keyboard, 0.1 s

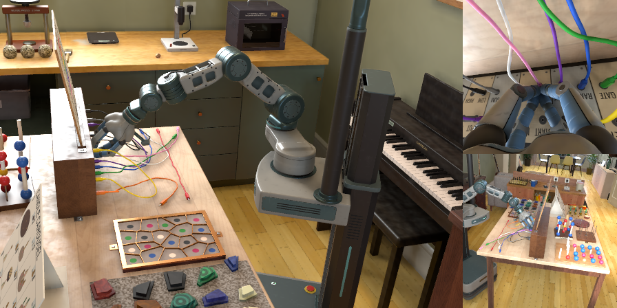R -388 842 1621, -68 73 -4, -47 -48 -74, 0, tips 0 -9 159, 13 0 159, 0 6 157, -10 0 159. Base. Camera 925, 3 45 89, 100 -7 0

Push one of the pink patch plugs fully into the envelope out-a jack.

> d4 w1 thumb 0 -21 11 index 23 0 16 middle 0 23 16 ring -24 0 17
